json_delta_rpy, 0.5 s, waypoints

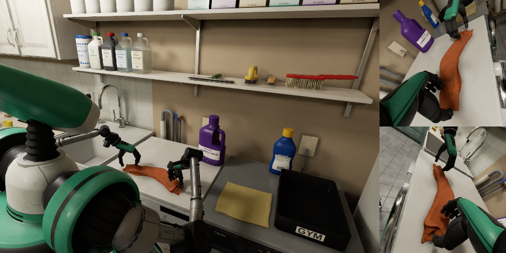R 526 -75 888, -1 1 -100, 36 93 0, 57, tips 15 11 124, 21 83 125, 4 82 125, -13 83 122, -28 85 109. L 513 224 893, 1 0 -100, -70 71 0, 56, tips 15 -11 125, 21 -82 126, 4 -83 125, -13 -82 122, -28 -85 109. Base. Camera -155 -549 1510, 80 48 -37, 52 -85 3

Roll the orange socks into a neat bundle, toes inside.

{"right": {"position": {"x": 4.3, "y": 5.7, "z": 1.2}, "rotation": {"roll": 0.1, "pitch": -0.4, "yaw": 1.9}, "thumb": {"thumb_x": 0.1, "thumb_y": 0.1, "thumb_z": 0.0}, "index": {"index_x": 0.1, "index_y": 0.5, "index_z": -0.2}, "middle": {"middle_x": 0.0, "middle_y": 0.1, "middle_z": 0.0}, "ring": {"ring_x": -0.5, "ring_y": -0.1, "ring_z": -0.2}, "little": {"little_x": -0.1, "little_y": -0.1, "little_z": -0.1}}, "left": {"position": {"x": 3.6, "y": -12.7, "z": 3.5}, "rotation": {"roll": 0.0, "pitch": 0.0, "yaw": -18.2}, "grip": 0.59, "thumb": {"thumb_x": -0.1, "thumb_y": 0.3, "thumb_z": 0.1}, "middle": {"middle_x": 0.0, "middle_y": -0.1, "middle_z": 0.0}, "ring": {"ring_x": 0.0, "ring_y": -0.1, "ring_z": 0.0}, "little": {"little_x": 0.1, "little_y": -0.1, "little_z": 0.0}}, "base": {"forward": 0.0, "left": 0.2, "turn_left": 0.0}}
